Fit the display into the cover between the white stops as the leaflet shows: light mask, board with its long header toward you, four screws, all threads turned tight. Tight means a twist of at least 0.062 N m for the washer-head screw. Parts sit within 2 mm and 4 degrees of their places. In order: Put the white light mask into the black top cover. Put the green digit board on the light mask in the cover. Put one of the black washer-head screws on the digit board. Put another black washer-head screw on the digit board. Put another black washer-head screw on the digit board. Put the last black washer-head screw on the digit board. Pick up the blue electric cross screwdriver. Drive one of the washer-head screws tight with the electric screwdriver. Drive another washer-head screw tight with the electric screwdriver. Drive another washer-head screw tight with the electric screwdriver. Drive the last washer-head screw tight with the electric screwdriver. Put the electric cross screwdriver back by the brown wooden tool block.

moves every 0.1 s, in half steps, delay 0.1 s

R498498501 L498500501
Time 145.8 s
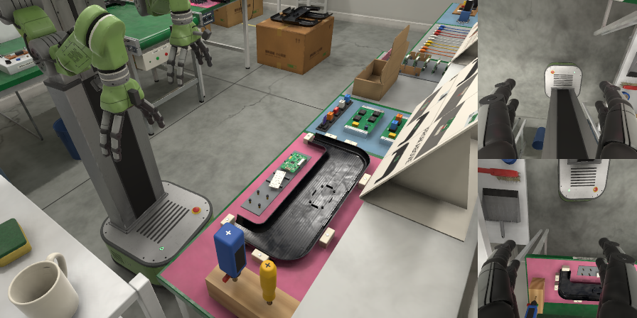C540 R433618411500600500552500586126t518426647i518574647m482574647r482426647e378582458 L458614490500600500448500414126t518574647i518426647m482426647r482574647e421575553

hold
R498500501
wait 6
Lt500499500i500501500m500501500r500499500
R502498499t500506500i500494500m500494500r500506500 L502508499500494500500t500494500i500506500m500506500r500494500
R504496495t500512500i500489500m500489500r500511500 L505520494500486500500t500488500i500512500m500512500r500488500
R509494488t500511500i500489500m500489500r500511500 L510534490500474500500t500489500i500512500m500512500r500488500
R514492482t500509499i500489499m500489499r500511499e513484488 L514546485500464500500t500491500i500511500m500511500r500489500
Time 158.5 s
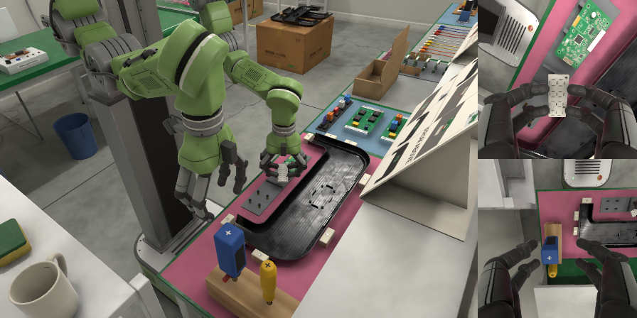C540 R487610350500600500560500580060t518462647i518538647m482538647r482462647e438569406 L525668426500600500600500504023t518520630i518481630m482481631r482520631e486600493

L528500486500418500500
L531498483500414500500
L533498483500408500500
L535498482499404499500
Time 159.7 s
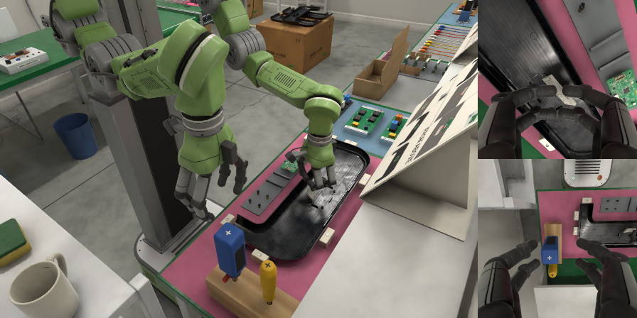C540 R487610350500600500560500580060t518462647i518538647m482538647r482462647e438569406 L546668415500600500453500588003t518513626i518494624m482494624r482507625e501594476

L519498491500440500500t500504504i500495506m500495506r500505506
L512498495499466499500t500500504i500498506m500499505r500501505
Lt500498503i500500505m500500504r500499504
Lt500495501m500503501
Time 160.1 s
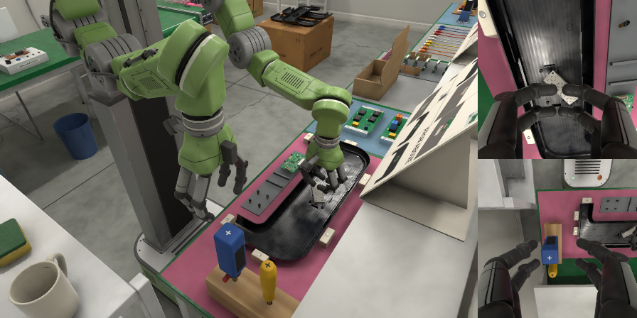C540 R487610350500600500560500580060t518462647i518538647m482538647r482462647e438569406 L549668413500600500430500572003t518512630i518492630m482492630r482508630e503592474

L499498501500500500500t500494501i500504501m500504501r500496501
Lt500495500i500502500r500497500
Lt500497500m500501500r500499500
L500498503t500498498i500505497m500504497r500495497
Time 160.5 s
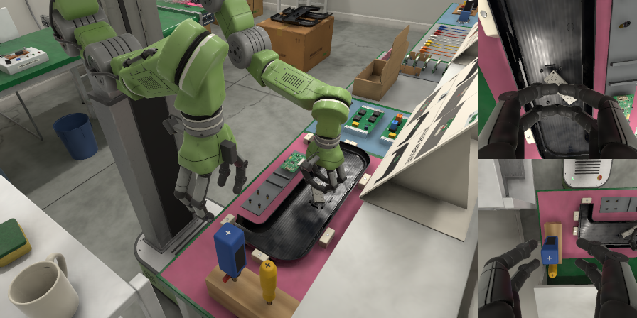C540 R487610350500600500560500580060t518462647i518538647m482538647r482462647e438569406 L549668413500600500430500572000t518507631i518494632m482493631r482507632e503592474

Lt500498498m500505497
hold
L499498501500506500500t500500499i500502498m500502498r500498498
L499498501500514500500t500508502i500492500m500493500r500507500
L500498503497528500500t500515500i500483500m500484500r500516500
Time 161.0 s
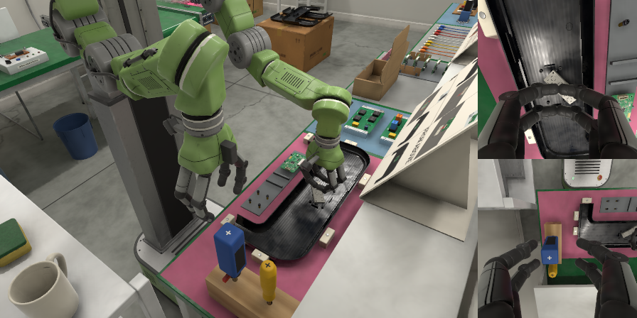C540 R487610350500600500560500580060t518462647i518538647m482538647r482462647e438569406 L549668413500600500434500575000t518509631i518494631m482493630r482507631e503592474

L498500504496544501500t500516501i500481500m500482500r500518500
L498500504496558501500t500511500
L497500506497570503500
L497498506497582503500
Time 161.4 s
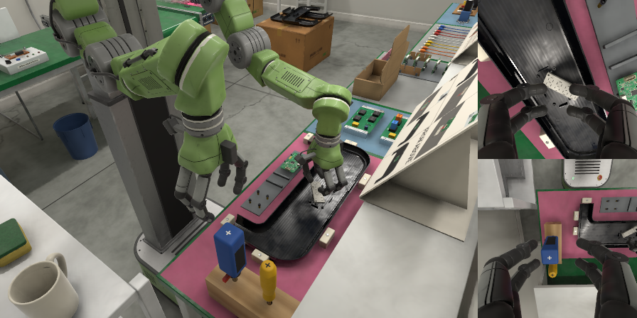C540 R487610350500600500560500580060t518462647i518538647m482538647r482462647e438569406 L549668413498600498470502595033t518525632i518476631m482476630r482524631e503592475

L497498503496590504500
L499498501497596506500t500500499
L500498503498598507500
L498498504500598506500
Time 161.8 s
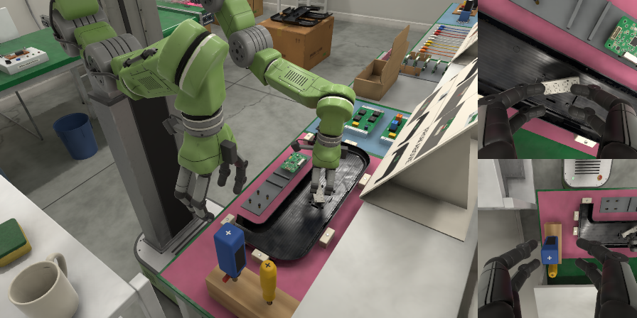C540 R487610350500600500560500580060t518462647i518538647m482538647r482462647e438569406 L549668414493600499538504592034t518525631i518475631m482475630r482525631e505590474

L497498503500598506500
L497498500500594506500
L497498503503588506500
L497498503503578503500
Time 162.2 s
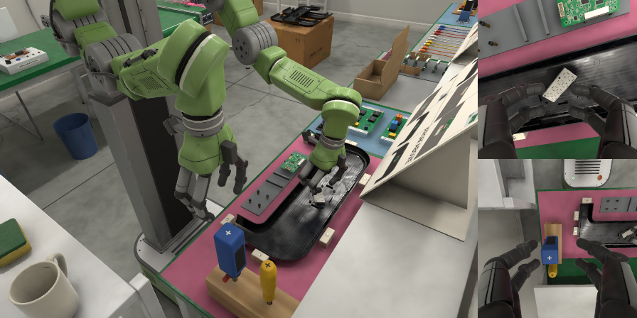C540 R487610350500600500560500580060t518462647i518538647m482538647r482462647e438569406 L548668414490599505589506546034t518525631i518475631m482475630r482525631e508587470

L497498503503568503500
L497498503503552503500
L497500503501538501500
L499504501500522500500
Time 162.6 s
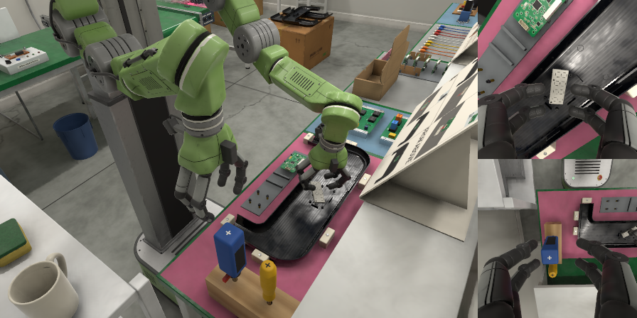C540 R487610350500600500560500580060t518462647i518538647m482538647r482462647e438569406 L548668414491599511599508507034t518525631i518475631m482475630r482525631e508585467

L500510503
L500510503500502500500
L500506503
L499502501
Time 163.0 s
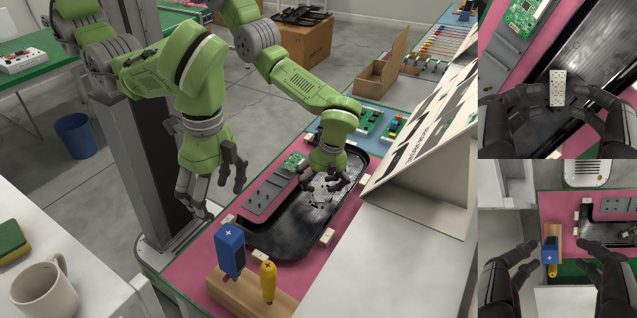C540 R487610350500600500560500580060t518462647i518538647m482538647r482462647e438569406 L548670414492599512600508503034t518525631i518475631m482475630r482525631e509584466

L499500501
hold
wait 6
L498506504
L498512507
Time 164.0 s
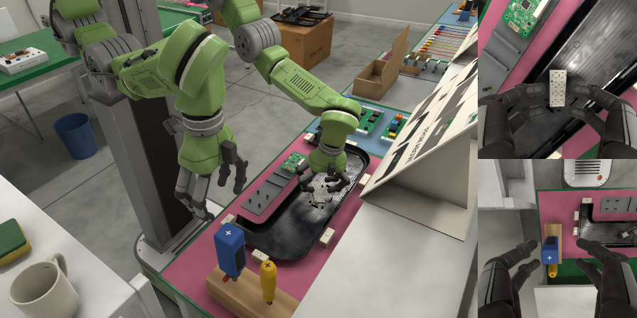C540 R487610350500600500560500580060t518462647i518538647m482538647r482462647e438569406 L548670414492599511600508503034t518525631i518475631m482475630r482525631e509584466

L498518507
L497520506
L497520506
L498514504
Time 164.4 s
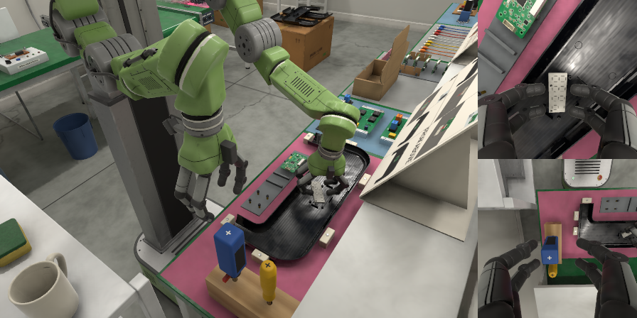C540 R487610350500600500560500580060t518462647i518538647m482538647r482462647e438569406 L548675415492599512600508503034t518525631i518475631m482475630r482525631e510584465

L497510506
hold
hold
hold
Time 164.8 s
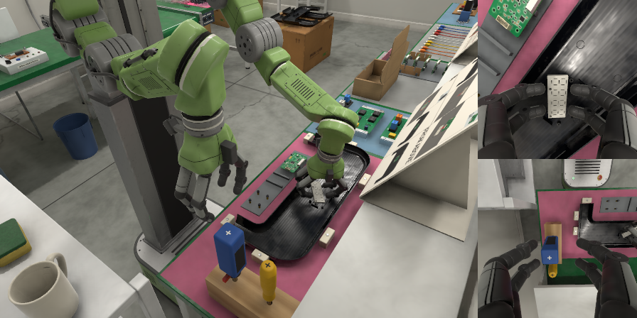C540 R487610350500600500560500580060t518462647i518538647m482538647r482462647e438569406 L548677415492599511600508503034t518525631i518475631m482475630r482525631e510584465

Lt500495500i500505500m500505500r500495500
hold
Lt500495500i500505500m500505500r500495500
Lt500497500i500505500m500505500r500495500
Li500505500m500505500r500495500
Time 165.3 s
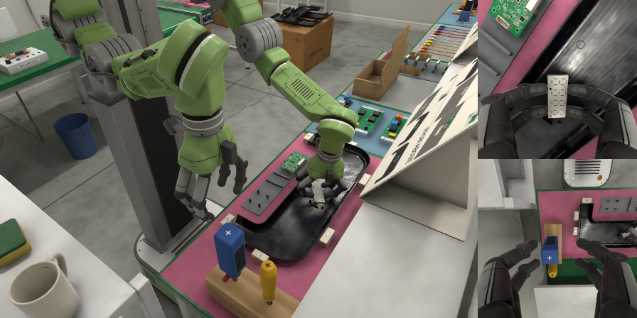C540 R487610350500600500560500580060t518462647i518538647m482538647r482462647e438569406 L548677415492599511600508503024t518520631i518480631m482480630r482520631e510584465

Lt500502500i500501500m500501500r500499500
Lt500499498i500505497m500505497r500494497
Lt500495496i500510494m500510495r500489494
Lt500492496i500513493m500513493r500485492
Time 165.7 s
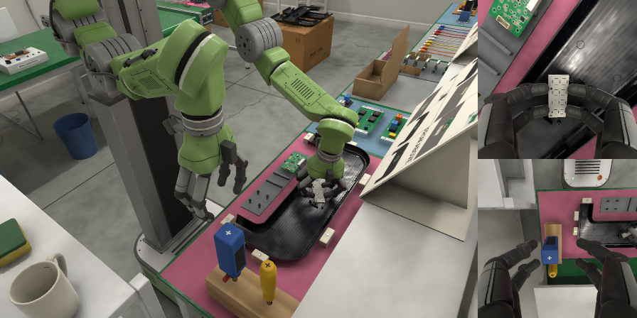C540 R487610350500600500560500580060t518462647i518538647m482538647r482462647e438569406 L548677415492599511600508503023t518521630i518482630m482481630r482520631e510584465

Lt500492496
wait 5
L500496503
L500492503
L499488501
L499486501499504499500
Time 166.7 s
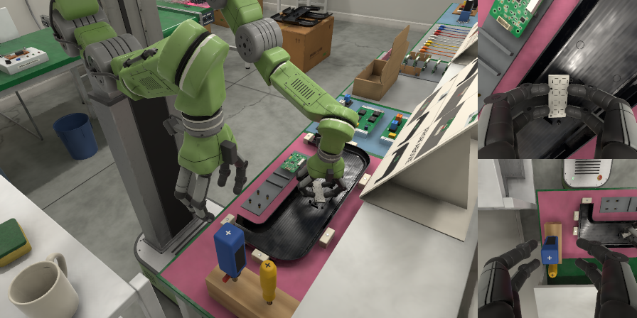C540 R487610350500600500560500580060t518462647i518538647m482538647r482462647e438569406 L548676415492599511600508503023t518521631i518482630m482481630r482520631e510584465

L499486501499512499500
L503488500496524498500
L506490497493538495500
L507494496490548495500
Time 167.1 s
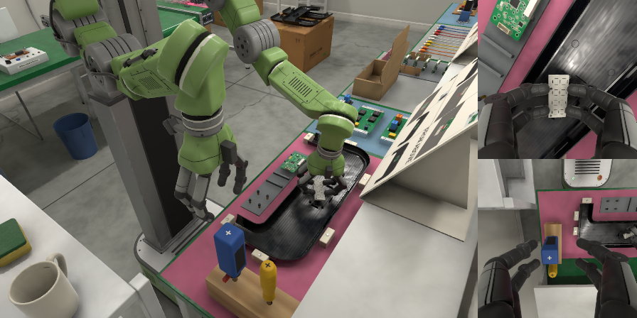C540 R487610350500600500560500580060t518462647i518538647m482538647r482462647e438569406 L548673415495599510599506490023t518521631i518482630m482481630r482520631e507586468

L506496495489552497500
L506498497490552498500
L507498496490548498500
L504502499492536500500
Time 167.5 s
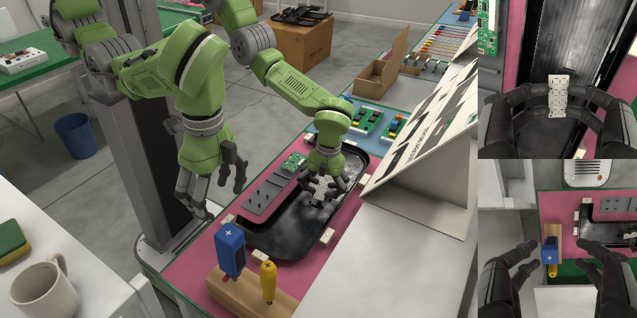C540 R487610350500600500560500580060t518462647i518538647m482538647r482462647e438569406 L550673413500600504588502453023t518521631i518482630m482481630r482520631e506588470

L504502499493522498500
L500504500496510498500
L499504501
L499502501500502500500
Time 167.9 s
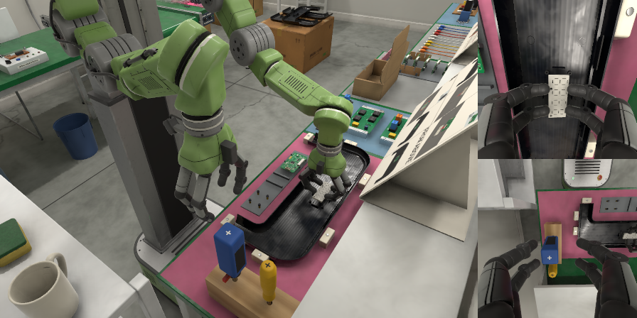C540 R487610350500600500560500580060t518462647i518538647m482538647r482462647e438569406 L551674412501600500580499440023t518521631i518482630m482481630r482520631e505589471

hold
hold
hold
hold
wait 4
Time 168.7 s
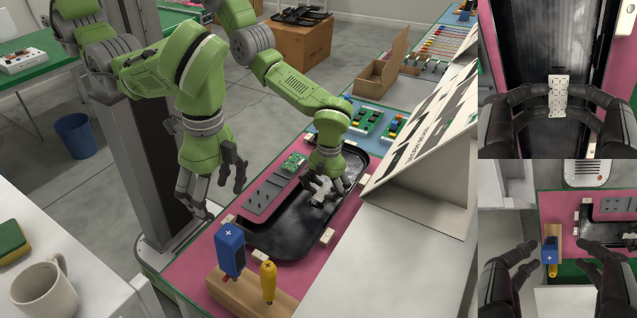C540 R487610350500600500560500580060t518462647i518538647m482538647r482462647e438569406 L551674412500600500580500440023t518521631i518482630m482481630r482520631e506589471

L498502504497498497500
L498504504495496494500
L497508503
L499508501497500497500
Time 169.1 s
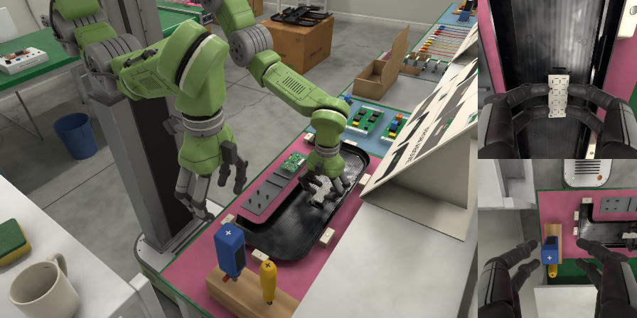C540 R487610350500600500560500580060t518462647i518538647m482538647r482462647e438569406 L551675412503600498581496441023t518521631i518482630m482481630r482520631e504590473

L499510501
L500510503
L500508503
L500504503
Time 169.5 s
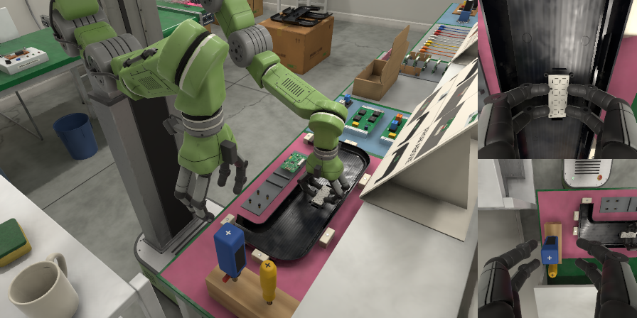C540 R487610350500600500560500580060t518462647i518538647m482538647r482462647e438569406 L551678412504600497581496441023t518521631i518482630m482481630r482520631e504590473

L499502501
hold
hold
hold
L500500503t500496498i500506498m500507497r500492496
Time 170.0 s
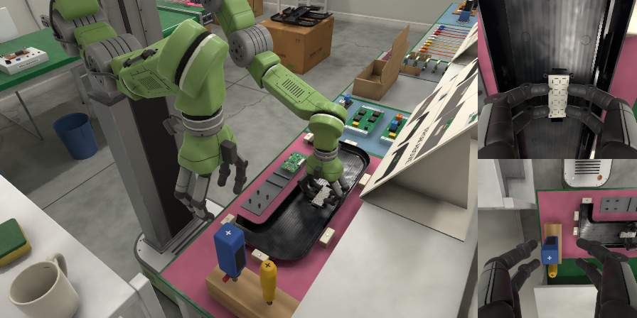C540 R487610350500600500560500580060t518462647i518538647m482538647r482462647e438569406 L551678412504600497581495441023t518521631i518482630m482481630r482520631e504590472

Lt500501500i500501500m500501500r500499500
Li500499500m500499500r500501500
L498496504t500502500i500498500m500498500r500502500
L500490503t500503500i500497500m500497500r500503500
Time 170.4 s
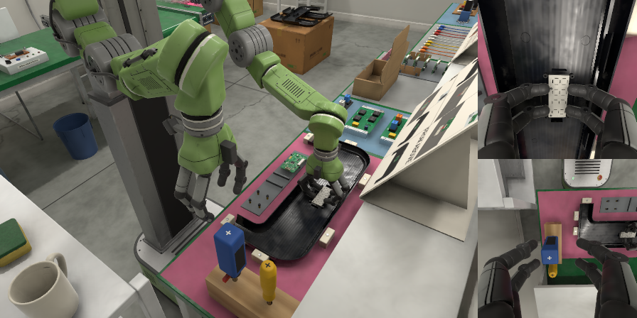C540 R487610350500600500560500580060t518462647i518538647m482538647r482462647e438569406 L551678412504600497581495441024t518522631i518481630m482481630r482521631e504590473

L499484501t500504500i500496500m500496500r500504500
L499476501t500508501i500491500m500491500r500509500
L498468504t500511503i500486504m500486504r500513503
L497462508500508500500t500513509i500483511m500484511r500516511
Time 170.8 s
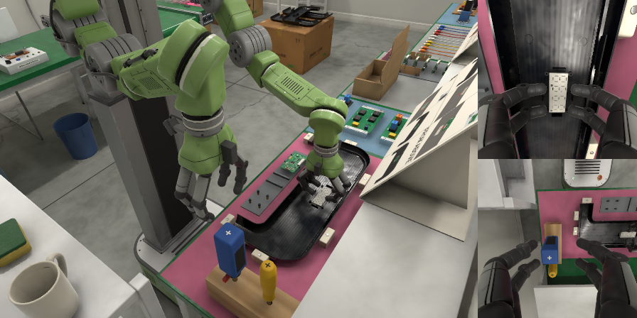C540 R487610350500600500560500580060t518462647i518538647m482538647r482462647e438569406 L551673412504600497581495441041t518530632i518473631m482473631r482529632e503591474

L492460515500518500500t500515514i500482515m500482515r500517514
L489464526501532501500t500518512i500486511m500486511r500513510
L484470539501546501500t500518507i500483506m500483506r500517505
L479480549501560501500m500487502r500512502
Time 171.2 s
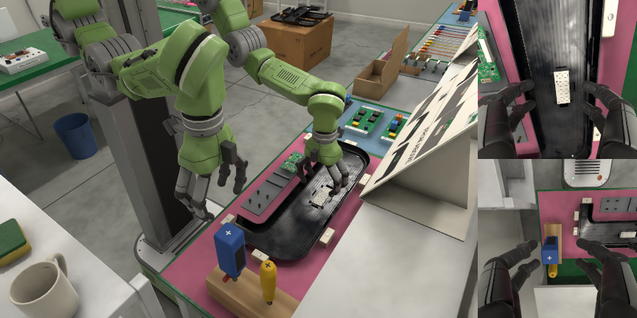C540 R487610350500600500560500580060t518462647i518538647m482538647r482462647e438569406 L548666417503600496565495424082t518551647i518452646m482452646r482548646e499593480

L476488557503570500500i500491501m500491501
L473494562504576502500
L473498565504582502500
L473500565503584500500
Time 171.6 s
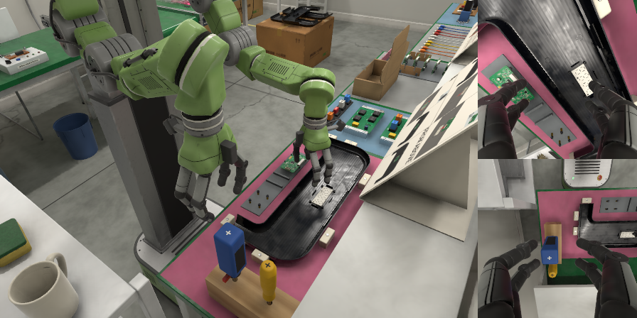C540 R487610350500600500560500580060t518462647i518538647m482538647r482462647e438569406 L543664430501600497515497401097t518557647i518443647m482443647r482556647e492596491

L471502564503580500500
L473500560503574500500
L476500554503568500500
L479500546503558500500
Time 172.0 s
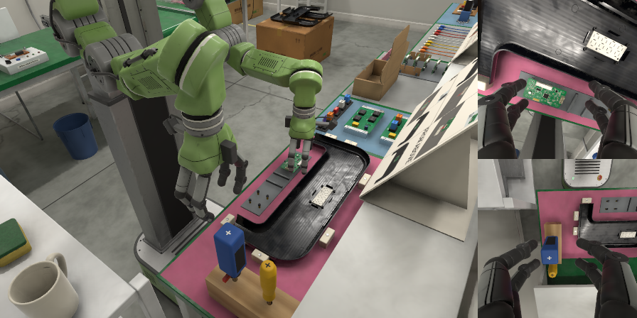C540 R487610350500600500560500580060t518462647i518538647m482538647r482462647e438569406 L537664443500600498460498408097t518557647i518443647m482443647r482556647e485597500

L484500536503544500500
L490502522503528500500
L494504511501514499500
L498508504
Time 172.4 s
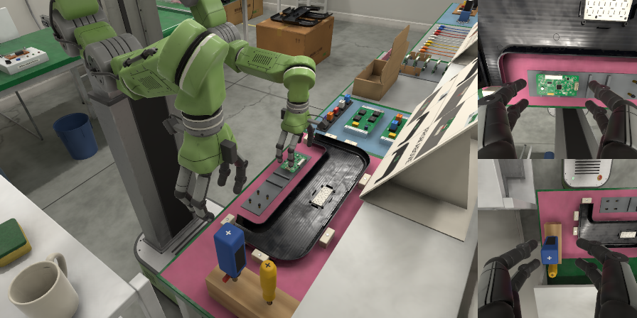C540 R487610350500600500560500580060t518462647i518538647m482538647r482462647e438569406 L535664448500600500440500420097t518557647i518443647m482443647r482556647e482597504

L499512501500502500500
L499510501
hold
L499500501
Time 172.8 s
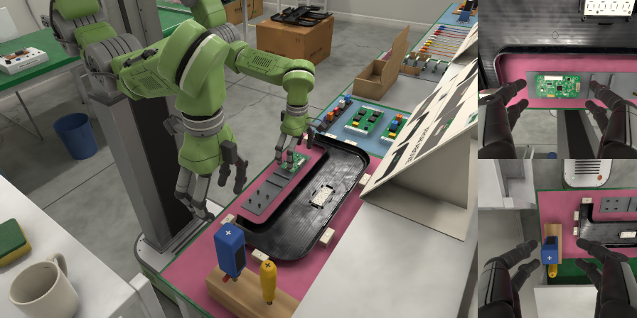C540 R487610350500600500560500580060t518462647i518538647m482538647r482462647e438569406 L535667448500600500439500421097t518557647i518443647m482443647r482556647e482598504

hold
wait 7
L500508503
L501516501500498500500
L500522500
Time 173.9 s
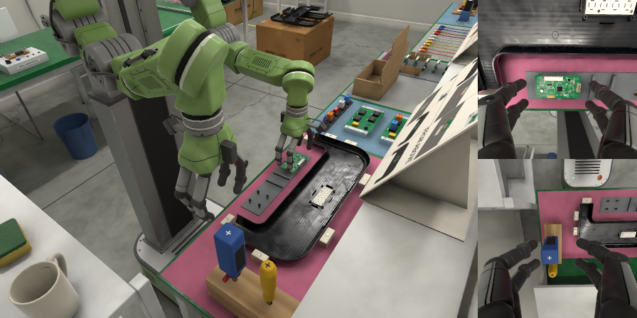C540 R487610350500600500560500580060t518462647i518538647m482538647r482462647e438569406 L535668448500600500439500420097t518557647i518443647m482443647r482556647e482598504

L499524501
L497524503
L499518501
L499510501
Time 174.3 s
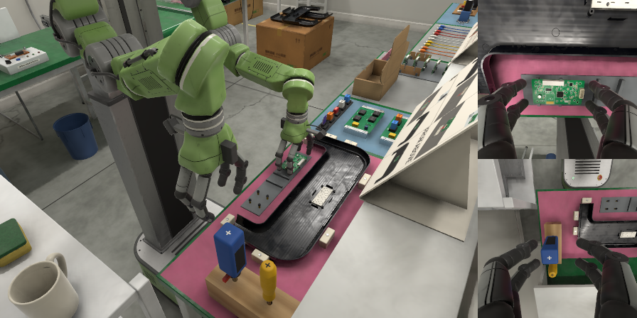C540 R487610350500600500560500580060t518462647i518538647m482538647r482462647e438569406 L535673448500600500440500420097t518557647i518443647m482443647r482556647e482599503

L499504501
hold
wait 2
Lt500493500i500505500m500505500r500494500
Li500511500m500511500r500489500
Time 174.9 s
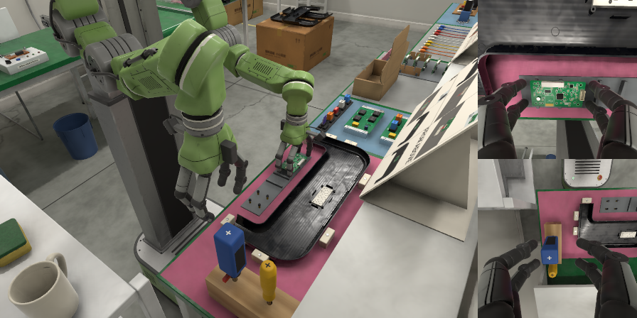C540 R487610350500600500560500580060t518462647i518538647m482538647r482462647e438569406 L535674448500600500440500420097t518557647i518443647m482443647r482556647e482599503

Lm500511500
Lt500499500i500505500m500505500r500495500
Lt500502500i500502500
Lt500501500i500503500m500504500r500495500
Li500504500
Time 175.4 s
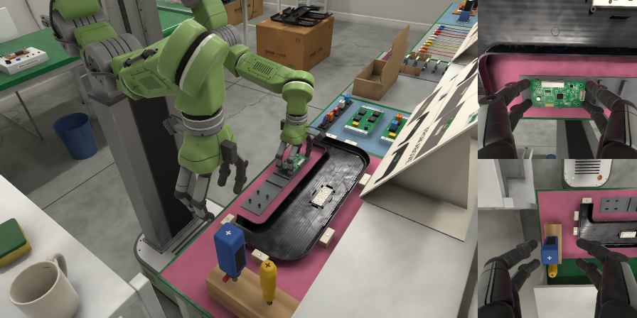C540 R487610350500600500560500580060t518462647i518538647m482538647r482462647e438569406 L535674448500600500440500420086t518552647i518450647m482450646r482550646e482599503

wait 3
L499498501
L499492501
L499484501
L499478501t500496500i500505500m500506500r500493500
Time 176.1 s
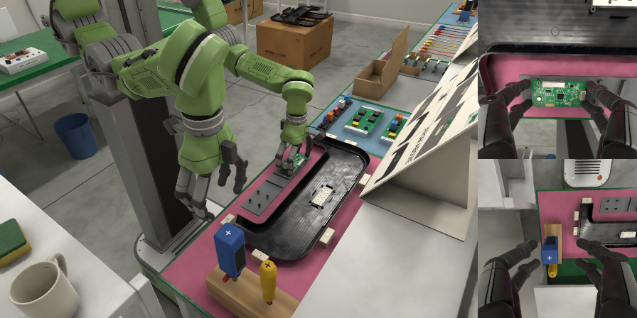C540 R487610350500600500560500580060t518462647i518538647m482538647r482462647e438569406 L535673448500600500440500420084t518552647i518452647m482452646r482548646e482599503

L500474500500498500500t500495500i500505500m500505500r500494500
L500472500500496500500t500497500i500501500m500501500r500500501
L500482500500496500500i500501500m500501500r500501500
L500494500t500498500i500498500m500498500r500503500
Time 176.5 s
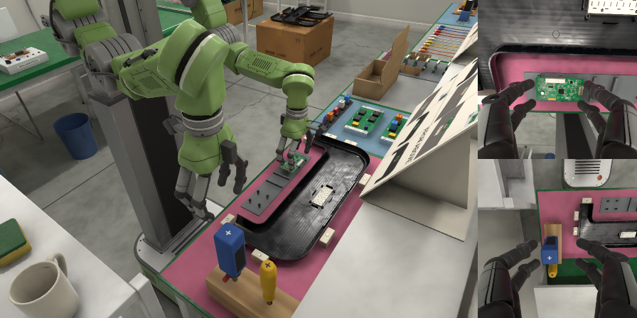C540 R487610350500600500560500580060t518462647i518538647m482538647r482462647e438569406 L535668448500600500441500419076t518548647i518456647m482456646r482543647e482598504

Lt500497500
L499498501t500502500i500494500m500494500r500506500
L497494503t500509500i500489500m500489500r500511500
L499492501t500510500i500489500m500489500r500511500
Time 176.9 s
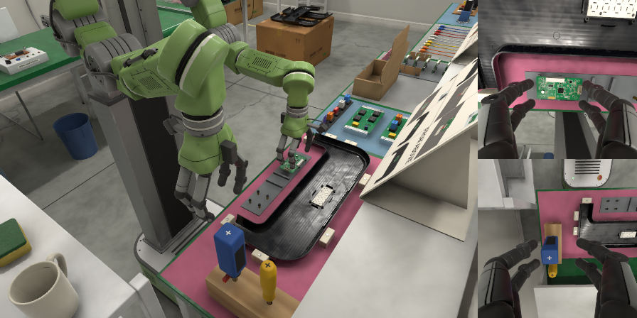C540 R487610350500600500560500580060t518462647i518538647m482538647r482462647e438569406 L535667448500600500442500419079t518548647i518453647m482453647r482547647e482598504

L496496498500502500500
L494498497500504500500
hold
hold
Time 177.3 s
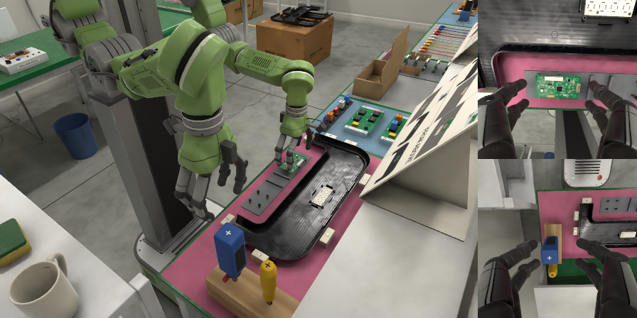C540 R487610350500600500560500580060t518462647i518538647m482538647r482462647e438569406 L534667447500600500440500420097t518556647i518444647m482444647r482556647e482598504

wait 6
L499500501
L499506501500502500500
L497514503
L498522504
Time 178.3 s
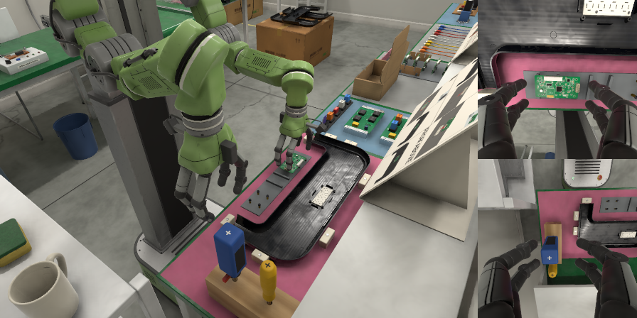C540 R487610350500600500560500580060t518462647i518538647m482538647r482462647e438569406 L534668447500600500440500420097t518557647i518444647m482444647r482557647e482598504

L500526503
L499524501
L499518501
L499512501
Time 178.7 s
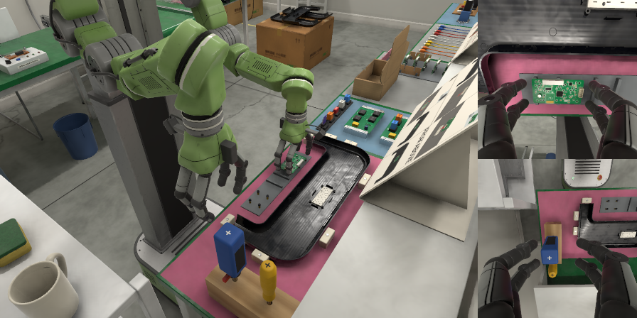C540 R487610350500600500560500580060t518462647i518538647m482538647r482462647e438569406 L534673448500600500440500420097t518557647i518444647m482443647r482557647e482599503

L499506501
hold
Lt500501500
Lr500501500
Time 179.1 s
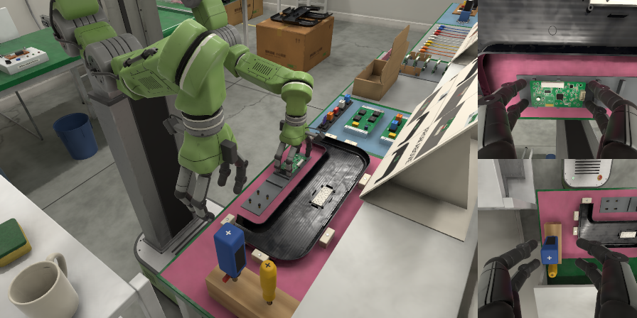C540 R487610350500600500559500580060t518462647i518538647m482538647r482462647e438569406 L534674447500600500440500420096t518556647i518444647m482443647r482556647e482599503

Lt500502500
Lt500497500i500503500m500503500r500498500
Lt500491500i500508500m500509500r500492500
Lt500499500i500502500m500502500r500498500
Lt500498500i500504500m500504500r500496500
Lt500499500i500503500m500503500r500497500
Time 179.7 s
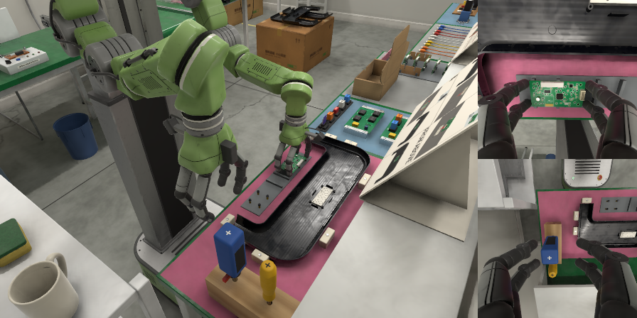C540 R487610350500600500560500580060t518462647i518538647m482538647r482462647e438569406 L534674447500600500440500420089t518552647i518448647m482448647r482552647e482599503

hold
Lt500497500i500504500m500504500r500496500
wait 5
L499494501
L499488501
